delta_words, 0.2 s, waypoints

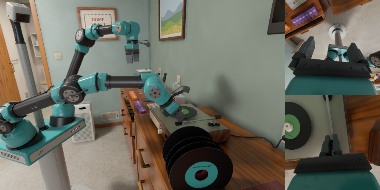R 163 319 673, 63 77 14, 22 0 -98, 8. L -63 91 1044, 0 100 0, -34 0 -94, 94. Camera 461, -1 30 96, 100 3 0

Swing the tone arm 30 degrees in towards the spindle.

R right 0 tipaway 0 close 8 L right 0
